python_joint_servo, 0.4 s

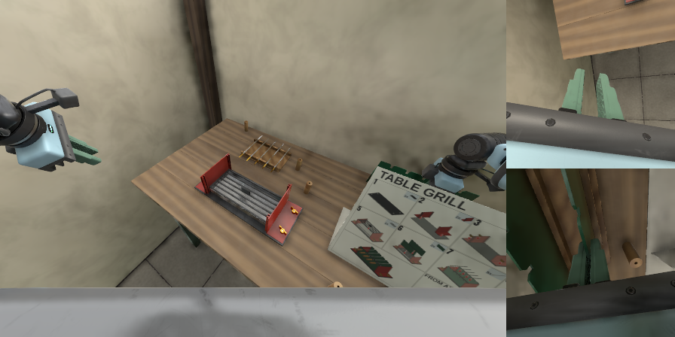R joints 101 72 -98 76 92 -76 -51, 467 -563 108, 0 1 -100, -82 57 0, 3. L joints 105 80 -71 126 -99 86 -15, 437 382 314, 47 1 -89, -77 -50 -41, 18. Torso joints 482. Base. Head 0 47. Camera 139 0 584, 69 0 -73, 0 -100 0
right.servo_j([1.755, 1.248, -1.714, 1.326, 1.611, -1.334, -0.894])
right.gripper.move(0.003)
left.servo_j([1.839, 1.400, -1.234, 2.195, -1.732, 1.504, -0.266])
left.gripper.move(0.018)
torso.move(0.482)
base.move(0.000, 0.000, 0.000)
head.move(0.000, 0.813)

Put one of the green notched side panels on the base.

right.servo_j([1.788, 1.264, -1.692, 1.350, 1.604, -1.386, -0.885])
right.gripper.move(0.000)
left.servo_j([1.839, 1.405, -1.234, 2.196, -1.731, 1.502, -0.268])
head.move(-0.002, 0.811)
